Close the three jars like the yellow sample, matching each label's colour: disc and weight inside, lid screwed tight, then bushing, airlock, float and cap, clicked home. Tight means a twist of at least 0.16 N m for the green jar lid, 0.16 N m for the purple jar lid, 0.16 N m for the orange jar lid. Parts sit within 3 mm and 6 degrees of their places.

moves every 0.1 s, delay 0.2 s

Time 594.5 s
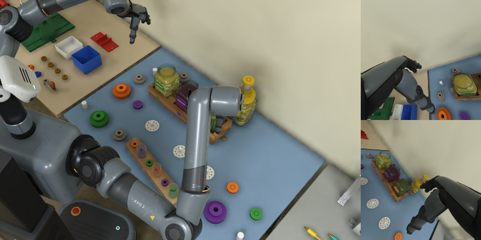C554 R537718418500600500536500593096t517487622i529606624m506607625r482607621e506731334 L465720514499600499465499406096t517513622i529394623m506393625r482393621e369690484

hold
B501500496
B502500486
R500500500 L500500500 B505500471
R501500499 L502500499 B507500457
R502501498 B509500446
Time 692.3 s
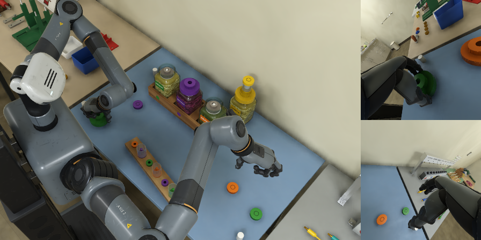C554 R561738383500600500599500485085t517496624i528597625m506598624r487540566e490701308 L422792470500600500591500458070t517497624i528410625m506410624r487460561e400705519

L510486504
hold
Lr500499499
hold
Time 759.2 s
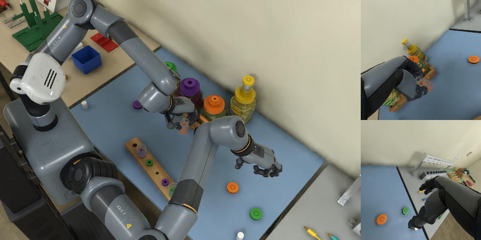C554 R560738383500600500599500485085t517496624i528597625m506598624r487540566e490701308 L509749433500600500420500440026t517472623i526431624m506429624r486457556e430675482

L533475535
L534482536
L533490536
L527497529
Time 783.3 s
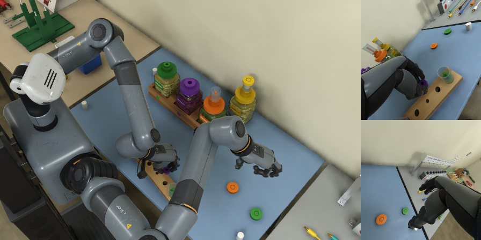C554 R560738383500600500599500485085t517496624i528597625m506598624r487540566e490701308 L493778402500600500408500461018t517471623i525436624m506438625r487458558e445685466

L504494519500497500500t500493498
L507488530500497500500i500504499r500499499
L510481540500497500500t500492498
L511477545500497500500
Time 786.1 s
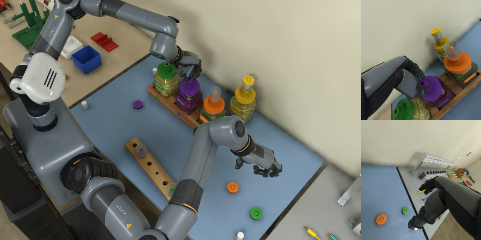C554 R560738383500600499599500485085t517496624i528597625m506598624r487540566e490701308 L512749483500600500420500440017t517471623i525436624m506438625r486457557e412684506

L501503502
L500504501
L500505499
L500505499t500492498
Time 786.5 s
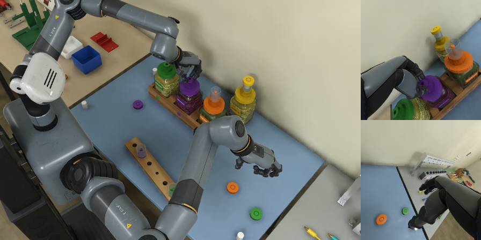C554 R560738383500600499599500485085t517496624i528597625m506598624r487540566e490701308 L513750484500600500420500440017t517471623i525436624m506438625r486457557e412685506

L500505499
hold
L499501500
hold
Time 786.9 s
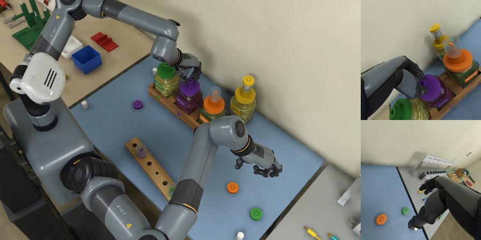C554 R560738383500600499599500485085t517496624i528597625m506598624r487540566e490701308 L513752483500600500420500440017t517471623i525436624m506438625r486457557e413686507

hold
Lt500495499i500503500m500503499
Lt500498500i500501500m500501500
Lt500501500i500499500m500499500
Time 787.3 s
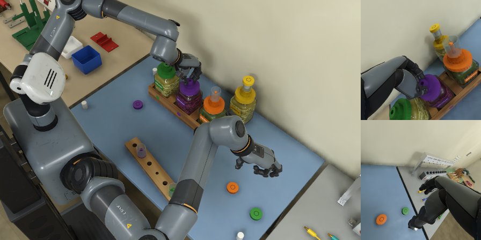C554 R560738383500600499599500485085t517496624i528597625m506598624r487540566e490701308 L513752483500600500420500440017t517471623i525436624m506438625r486457557e412686507

Lt500501500m500499500
Lt500502500i500498500m500498500
L500500500t500503500i500498500m500498500
L500494500t500505500i500495500m500494500r500501501
L501488501t500503500i500496500r500501505
L506490506t500502500i500498500r500503507
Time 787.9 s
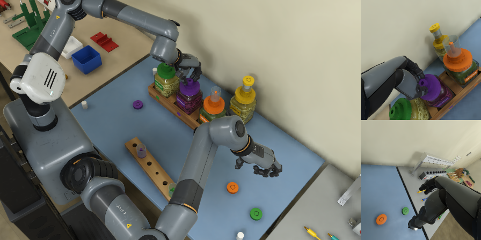C554 R560738383500600499599500485085t517496624i528597625m506598624r487540566e490701308 L512752483500600500420500440024t517474623i525433625m506434625r486457557e412685507

L512496511m500499499r500502507
L512500511r500501505
L508502507
L504503503
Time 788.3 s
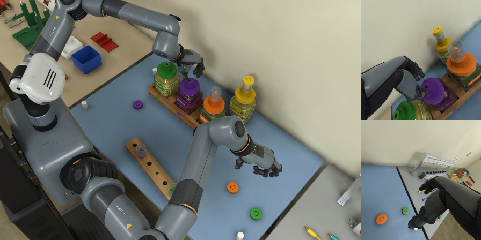C554 R560738383500600500599500485085t517496624i528597625m506598624r487540566e490701308 L515749486500600500420500440030t517476623i526430625m506430625r487460563e413686506

L501505501r500500501
L500509500
L500514500
L499519500
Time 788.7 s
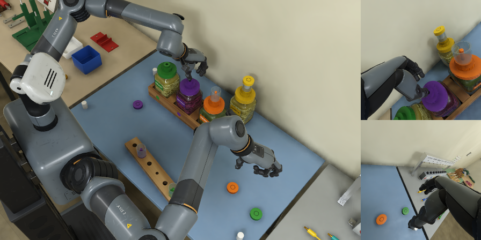C554 R560738383500600500599500485085t517496624i528597625m506598624r487540566e490701308 L517750488500600500420500440030t517477623i526430625m506430624r487460566e415687506

L500522501
L500522502
L501521503t503504502
L501514504
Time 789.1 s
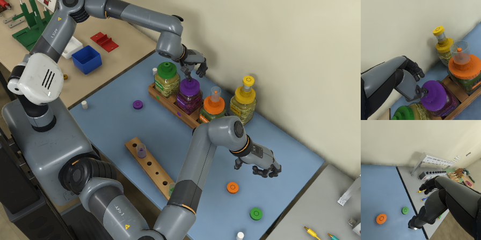C554 R560738383500600500599500485085t517496624i528597625m506598624r487540566e490701308 L517751487501600499420500440028t515474622i526430625m506430624r487460567e415688506

L500506504t504505503
L500500503t504506502
L499495500
L495494495
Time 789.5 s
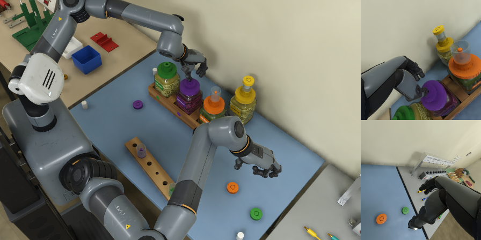C554 R560738383500600500599500485085t517496624i528597625m506598624r487540566e490701308 L517750487499600499420499440028t517475623i526430625m506430624r487460567e415688506

L490495491t499500500e494492498
L488499490t498498500
L490502491t498494499i500504500m500502500
L494506495t499492499i499506500m500504500
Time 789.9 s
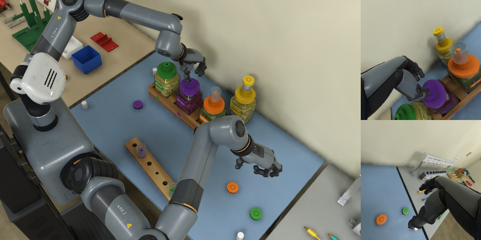C554 R560738383500600499599500485085t517496624i528597625m506598624r487540566e490701308 L515749486500600500420500440033t519479624i526430625m506430624r487460567e413686506

L498509498i499506500
L500508500t500495500i499506500m500504501
L500505500t500497500i499506500m500504500
Lt500496500i500500499m500505500
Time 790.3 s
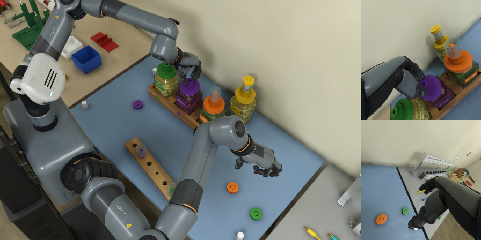C554 R560738383500600499599500485085t517496624i528597625m506598624r487540566e490701308 L512751483500600500420500440021t517472624i525435625m506433624r487460567e412685506

Lt500501500m500506500
Lt500499500i500503500m500501500
Lt500495499i499506500m500501499r500500499
L499499500t501492498i499507499m500502498r500500497
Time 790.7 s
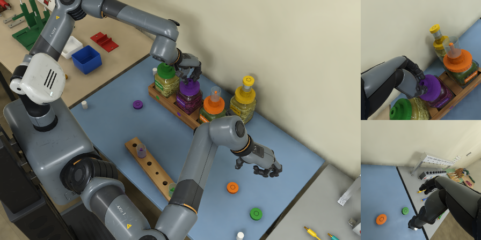C554 R560738383500600500599500485085t517496624i528597625m506598624r487540566e490701308 L513751483500600500420500440017t517470624i525436624m506437625r487460567e412686506

L499497500
Li499507498m500503499r500500497
Lt500496499m500503499r500500497
Lt500497499m500503499r500500497
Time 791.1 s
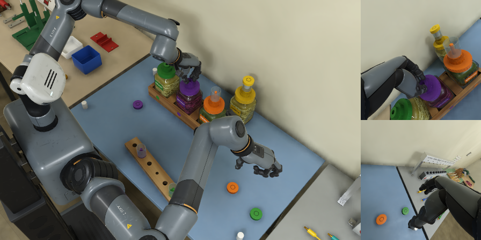C554 R560738383500600499599500485085t517496624i528597625m506598624r487540566e490701308 L513751483500600500420500440010t517466623i525440625m506438624r487460564e412685506

Lr500500497
hold
Lt500501501i500499500m500500499r500500501
Lt499508501i501493500m500495500r500500504
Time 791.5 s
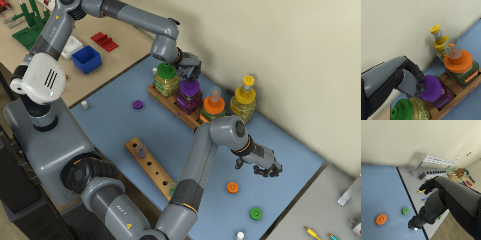C554 R561738383500600499599500485085t517496624i528597625m506598624r487540566e490701308 L513751483500600500420500440007t518463622i525442624m506439624r487460560e412685506

Lt499513501i501489500m500491500r500500506
L500498500t499512501i501489501m500492501r500500505
L500491500
L498483497t500502500i500498500
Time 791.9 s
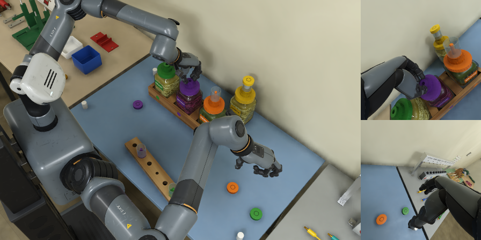C554 R560738383500600499599500485085t517496624i528597625m506598624r487540566e490701308 L512751483500600500420500440023t517472623i525433624m506432624r487460565e412685506

L491481489t500506500i501495500m500494500
L483486480t500508500i501492500m500492500
L476497470
L471507462e494489495
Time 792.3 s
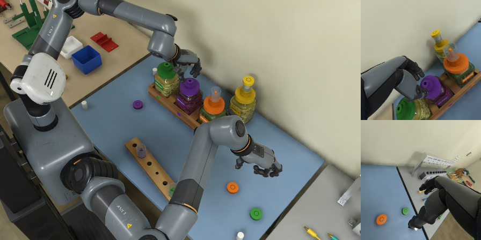C554 R560738383500600499599500485085t517496624i528597625m506598624r487540566e490701308 L510744480500600500420500440035t516479623i526427625m506427625r487460567e410683506

L469515460e498489493
L468520460
L469523461
L470524461
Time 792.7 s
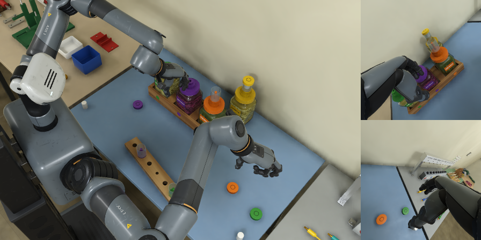C554 R560738383500600499599500485085t517496624i528597625m506598624r487540566e490701308 L495749462500600500420500440046t516484623i526422625m506422625r487460567e408678503

L471525461
L471526462e520495484
L471528463e524495480
L471528464e528498477
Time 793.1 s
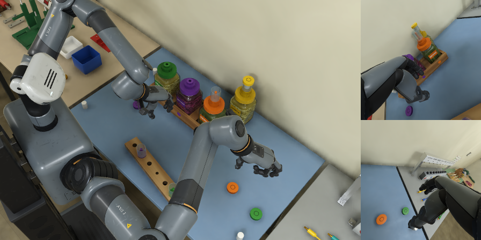C554 R560738383500600499599500485085t517496624i528597625m506598624r487540566e490701308 L484759447500600500420500440046t516484623i526422625m506422625r487460567e413677500

L472528465e530501474
L474527467e530504472
L480521474e525505476
L487515483e517504482
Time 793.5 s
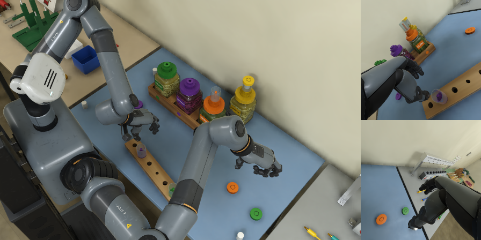C554 R560738383500600499599500485085t517496624i528597625m506598624r487540566e490701308 L472771431500600500420500440046t516484623i526422625m506422625r487460567e425676489

L493508492
hold
hold
hold
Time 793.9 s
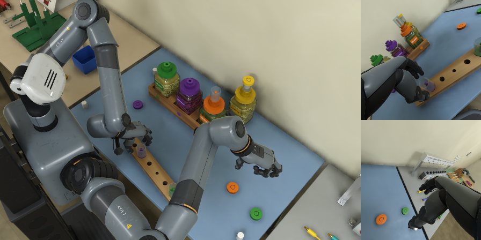C554 R560738383500600499599500485085t517496624i528597625m506598624r487540566e490701308 L467777424500600500420500440046t516484623i526422625m506422625r487460567e433677481

L503507502t501498500i500503500m500502500
L506514504t501493499m500503499
L505515503t500497500m500502500
L502513502t500496500i499506499m500504500
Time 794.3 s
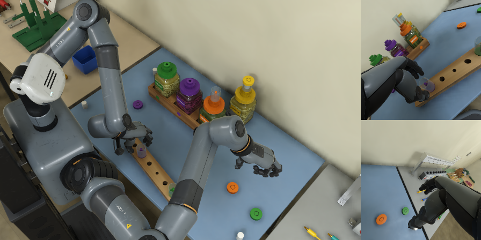C554 R560738383500600500599500485085t517496624i528597625m506598624r487540566e490701308 L467779425500600500420500440043t517483623i526423625m506423624r487460567e434678481

L500508500t500497501i499506500m500504501
L500504500m500505500
Lt500496500i500504500m500505500
Lt500498500i499506500m500505500
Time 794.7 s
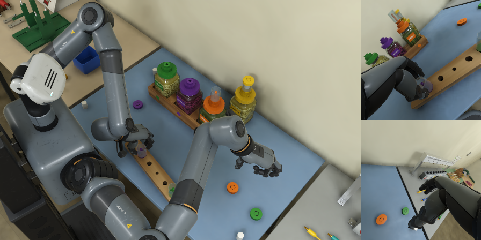C554 R560738383500600499599500485085t517496624i528597625m506598624r487540566e490701308 L468783426500600500420500440033t517478624i526429625m506427625r487460567e437681480

Li500502500m500501500
Lt501480495i499509498m500508497r500500498
Lt504463486i499516494m500516493r500500497
L499498500t506455479i498522492m500521491r500500497
L500491500t506457480r500500497
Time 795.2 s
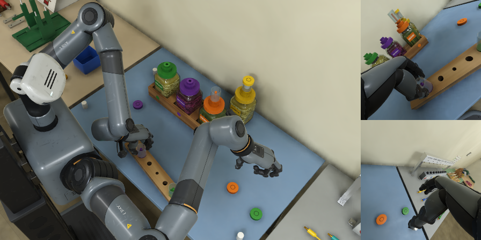C554 R560738383500600499599500485085t517496624i528597625m506598624r487540566e490701308 L469784426500600500420500440029t517477624i525432625m506430625r487460566e437681480

L500483501t506457480i498523492m500523490r500500497
L501477502r500500497
L503474504r500500497
L505479506
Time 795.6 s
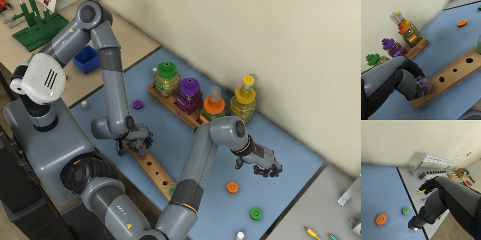C554 R561738383500600499599500485085t517496624i528597625m506598624r487540566e490701308 L469780426500600500420500440026t517474623i525433625m506430625r487460562e435679481

L505486507t506457479r500499497
L503493505
hold
Lr500499499
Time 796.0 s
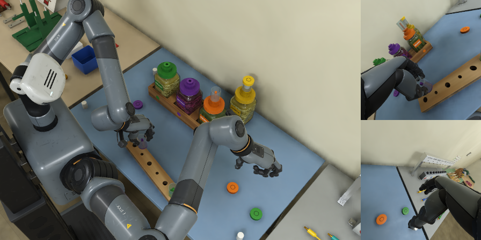C554 R560738383500600499599500485085t517496624i528597625m506598624r487540566e490701308 L470771428500600500420500440026t516474623i525433625m506430625r487460559e428676486

hold
L501500501
L506496507
L511491515
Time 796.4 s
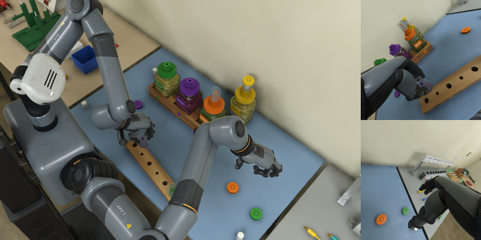C554 R560738383500600500599500485085t517496624i528597625m506598624r487540566e490701308 L471770429500600500420500440026t516474623i525433625m506430625r487458557e428676486

L518484524
L523477531
L526471534e472498521
L526468534e473498517
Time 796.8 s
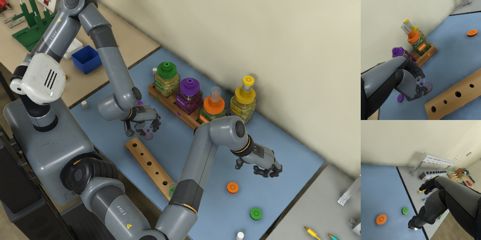C554 R560738383500600500599500485085t517496624i528597625m506598624r487540566e490701308 L477765436500600500420500440026t516474623i525433625m506430625r487458557e423676492

L526466533e477500514
L526465533e481501512
L526466533e486502509
L526468534e490502507
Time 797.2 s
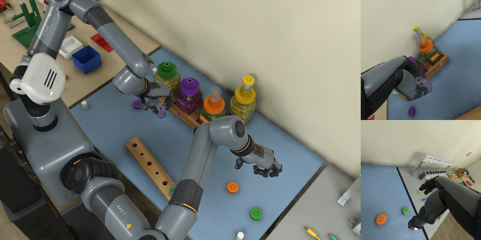C554 R560738383500600500599500485085t517496624i528597625m506598624r487540566e490701308 L488751451500600500420500440026t516474623i525433625m506430625r487458557e411676500

L528470535
L529473537
L530482538
L529490537
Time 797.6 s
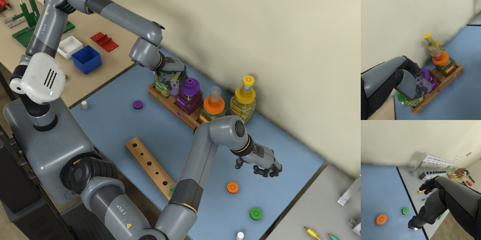C554 R560738383500600499599500485085t517496624i528597625m506598624r487540566e490701308 L500737467500600500420500440026t516474623i525433625m506430625r487458557e407677503

L523497529
L515501520
L507502510
hold
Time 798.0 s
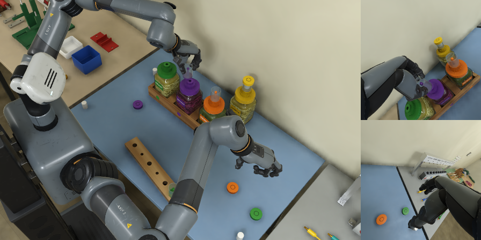C554 R561738383500600499599500485085t517496624i528597625m506598624r487540566e490701308 L512734481499600500420499440026t516474623i525433625m506430625r487458557e409680505

hold
hold
L501502499501500499500
L501504499
